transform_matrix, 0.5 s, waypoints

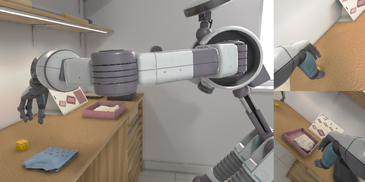R 545 -524 208, 14 3 -99, 97 18 15, 45, tips 21 25 153, 30 91 155, 6 91 155. L 880 203 125, -1 0 -100, -92 38 1, 60, tips 21 -18 153, 30 -98 154, 5 -99 155. Base. Camera 281 1144 428, 15 -97 -17, -99 -15 0
right matrix: -0.186 0.972 0.144 0.545 0.983 0.183 0.033 -0.524 0.006 0.148 -0.989 0.208; gripper: 0.045; thumb: 0.021 0.025 0.153; index: 0.030 0.091 0.155; middle: 0.006 0.091 0.155
left matrix: -0.383 -0.924 -0.006 0.880 -0.924 0.383 -0.001 0.203 0.003 0.006 -1.000 0.125; gripper: 0.060; thumb: 0.021 -0.018 0.153; index: 0.030 -0.098 0.154; middle: 0.005 -0.099 0.155
base: 0.000 0.000 0.000

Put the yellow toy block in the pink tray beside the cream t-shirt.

right matrix: -0.103 0.984 0.147 0.519 0.995 0.102 0.015 -0.526 0.000 0.147 -0.989 0.211; gripper: 0.046
left matrix: -0.383 -0.924 -0.003 0.904 -0.924 0.383 0.001 0.251 0.000 0.003 -1.000 0.100
